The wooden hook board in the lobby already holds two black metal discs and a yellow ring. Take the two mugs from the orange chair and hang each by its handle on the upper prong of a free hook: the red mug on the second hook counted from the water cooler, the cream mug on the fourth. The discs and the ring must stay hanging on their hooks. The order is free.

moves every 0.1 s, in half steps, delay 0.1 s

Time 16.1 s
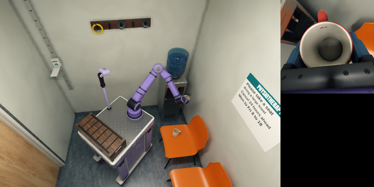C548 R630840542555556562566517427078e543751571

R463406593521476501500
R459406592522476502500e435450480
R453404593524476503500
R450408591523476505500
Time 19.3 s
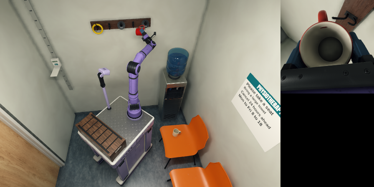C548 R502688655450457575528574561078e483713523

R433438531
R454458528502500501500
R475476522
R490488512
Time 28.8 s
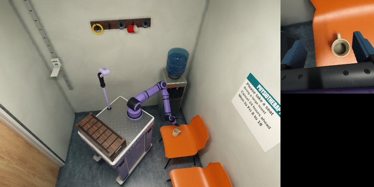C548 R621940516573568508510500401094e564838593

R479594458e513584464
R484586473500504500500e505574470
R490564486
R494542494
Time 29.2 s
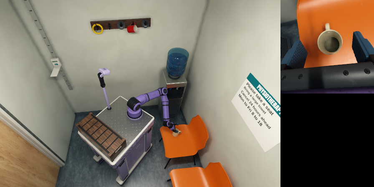C548 R617960508573568505506500400094e567858585

R498518499
hold
hold
R498496499
hold
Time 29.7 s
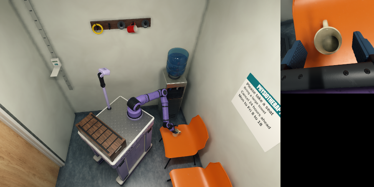C548 R617964508573568504506500400094e566863583

hold
R499496502
hold
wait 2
R503510502
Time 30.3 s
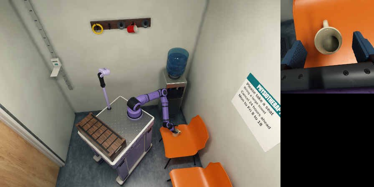C548 R617964508573568505506500400094e566862583

R510524504500498500500
R516540505500496500500
R517550503500494500500
R512554503e499538478
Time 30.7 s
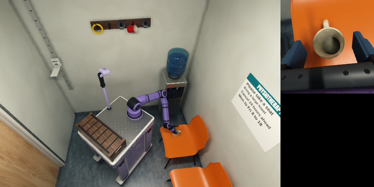C548 R620971509573568506508500400094e566866582

R506552501500498500500e512522470
R504546500e523508463
R504540500e517510468
R503532499e510512476
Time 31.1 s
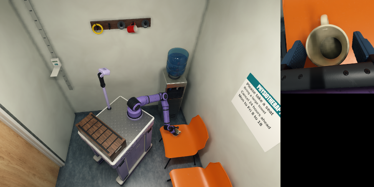C548 R622982509573568507510500400094e568872575

R500522500e510506480
R500510500e509502486
Re503500495
hold
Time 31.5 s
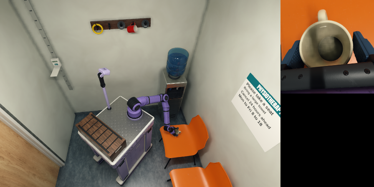C548 R622987509573568507510500400094e570873571

R500498500500500500460
R500498500500500500460
R498498499500500500460
R498496499500500500490
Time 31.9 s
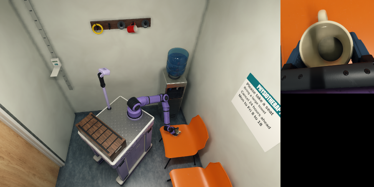C548 R622987509573568507510500400078e570873571

R498494499500500500490
R498482499500500500490
R497464501
R496440500
R493422500e508444521
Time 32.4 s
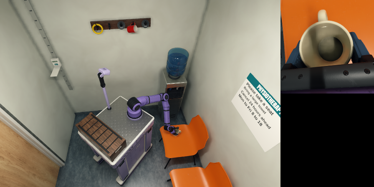C548 R622982509573568507510500400078e571871572

R491414499e509436522
R488418500e506442520
R489436498e503456514
R491458499e502472508
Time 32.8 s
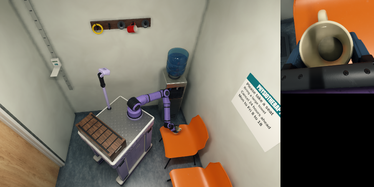C548 R620965509573568507510500400078e572858577

R496478500e501488503
Re499498502
hold
hold
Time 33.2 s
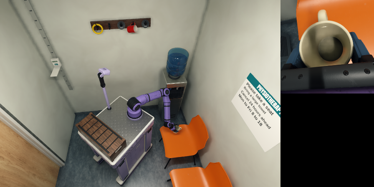C548 R619962509573568507510500400078e572854579

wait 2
R497478501
R500458504
R504432512e500444514
R511412521499498497500e498424522
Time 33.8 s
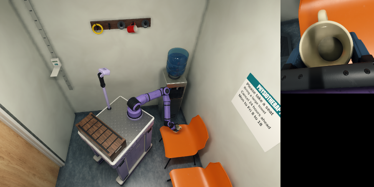C548 R619956510572569507510500400078e572851580

R515390536499494497500e490402531
R520378551500490500500
R523376562500488500500
R525374570501486498500
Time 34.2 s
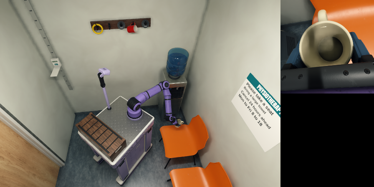C548 R623933519572568511515500401078e570831586

R521378575501486498500
R519380578500484500500
R518380584500482500500e443378519
R515382585500482500500e440380509
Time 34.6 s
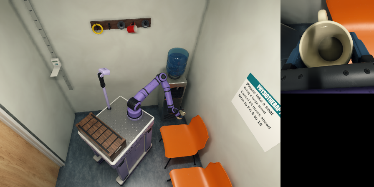C548 R628907535571568519526500403078e560806593

R511384587501482498500e435386506
R506386589501482498500
R501386593504480498500
R497388595508480495500
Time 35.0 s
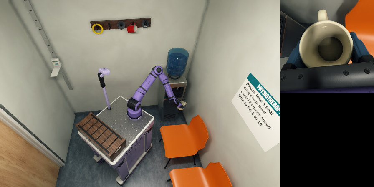C548 R630883554567568529539500408078e545780595

R492390596512480496500
R484392596514480497500
R478390599514478497500
R472394598515478495500
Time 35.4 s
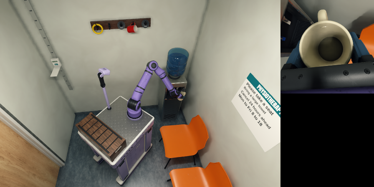C548 R628860575564563544553506415078e530760590

R464396595517478496500
R455396597518476497500
R445396595520476498500e439438454
R439400594520476498500
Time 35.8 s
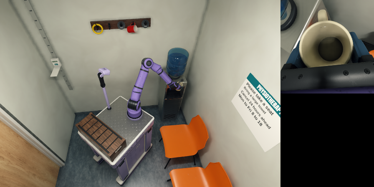C548 R620838597556556561566514427078e516743581

R429404590521476501500
R422406586522476502500
R414408581522476502500
R407410576522476502500
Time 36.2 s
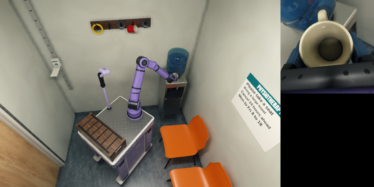C548 R604818616543546578578525442078e503731569

R399414571523476505500e453462440
R393416565523474505500
R388420562524474508500
R385420555524476508500
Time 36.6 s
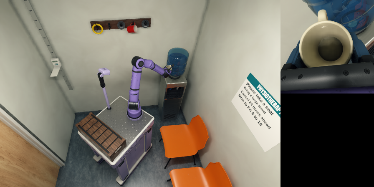C548 R582800631526533591585536462078e493722555

R381424550522476509500
R375424544522476509500
R374426539523476512500
R374428534522476514500
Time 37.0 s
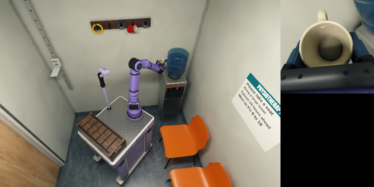C548 R557784642508519598587546484078e487716539

R373430529520476513500
R370428527520476513500
R370428522521476516500
R371430518518478516500
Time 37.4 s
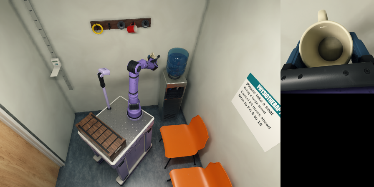C548 R529769649489504599583556507078e485714526

R368428514518478516500
R370426511517478518500
R374426508515478517500
R374424506515478517500
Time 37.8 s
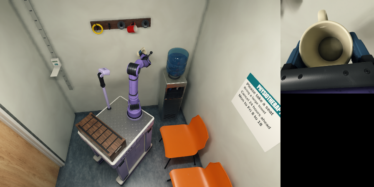C548 R501754652473489596572564528078e484713517

R373422503513480517500
R374420501513480517500
R379418497513482517500e506500487
R379416497511482516500
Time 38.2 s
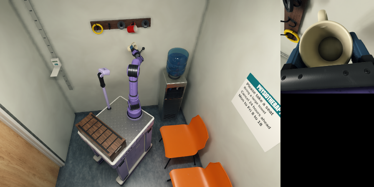C548 R475737653462476589558569544078e484713512

R383412495508482517500
R384408496508484517500
R388404494508484517500
R390400495508484514500
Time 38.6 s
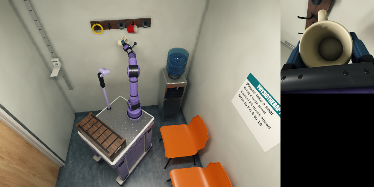C548 R450718653455465582543572554078e484713511

R399398496508486514500
R402392495506488513500
R409390497504488512500
R418388503504490512500
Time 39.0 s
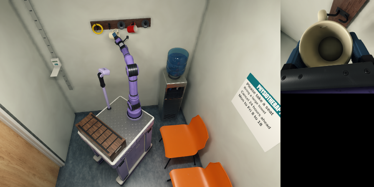C548 R428696652450458576530574561078e481713514

R437398510503494507500
R454416513
R472442518502500501500
R484466518
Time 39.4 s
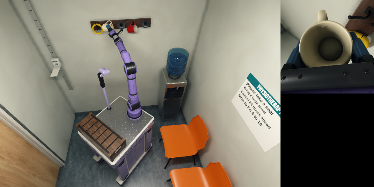C548 R415676655449455573524574563078e476713521

R495484511
R499492502
R499496497
hold
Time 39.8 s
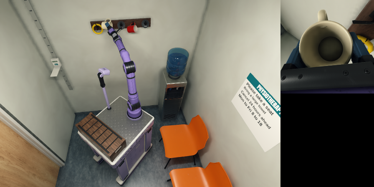C548 R414674658449454573524574563078e474714525

hold
hold
R500498496
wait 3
R494506510
R488518523
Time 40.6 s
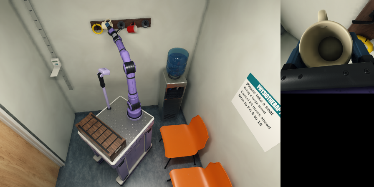C548 R414674658449454573524574563078e474714524

R484528537
R483530542
R485530538502500501500
R490526531
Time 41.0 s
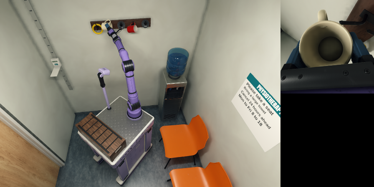C548 R411681666449454573524574563078e471715531

R495524523
R496522518
R497522517500504496500e485504512
R496522518499508490500
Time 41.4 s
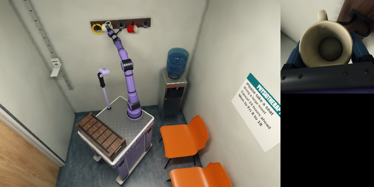C548 R410686672450454573525574563078e468716536

R495522516499514483500
R498524515498518480500
R498526511500516481500
R499522506500512486500
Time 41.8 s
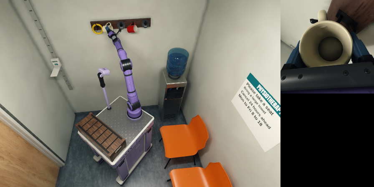C548 R410692676452461579541570559078e466717538

R497512501500506493500
R500502500
hold
hold
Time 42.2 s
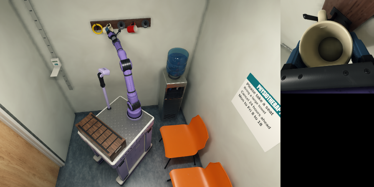C548 R409695677453464581546568557078e465717538

R501500498500502500516
hold
R498498499500500500500
hold
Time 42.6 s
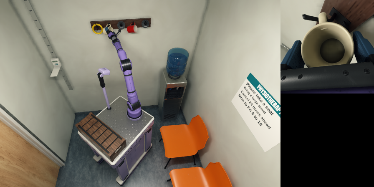C548 R410695677454464581547568557094e465717538

R502500489
R509506478
R518512464
R525516452
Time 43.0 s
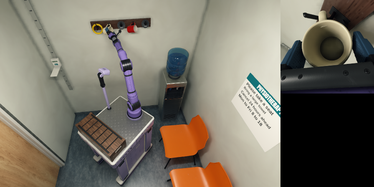C548 R411696675454464581547568557094e466716536

R530522441
R536526431
R539526427
R536526431
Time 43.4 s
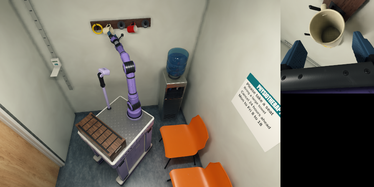C548 R419702662454464581547568557094e474714525

R528522444
R518516460
R510510476
hold
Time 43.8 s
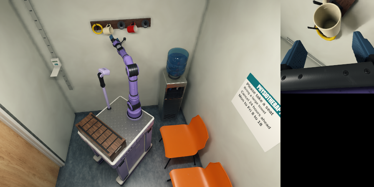C548 R425706651454464581547568557094e481713514

R499498497
hold
hold
hold
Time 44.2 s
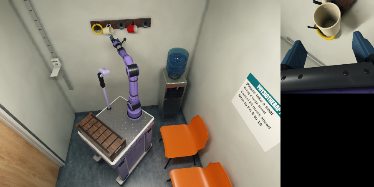C548 R425707651454464581547568557094e482713513

R498498496
hold
hold
hold
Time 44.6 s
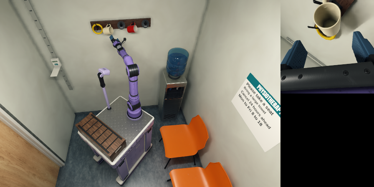C548 R425707651454464581547568557094e482713513

done
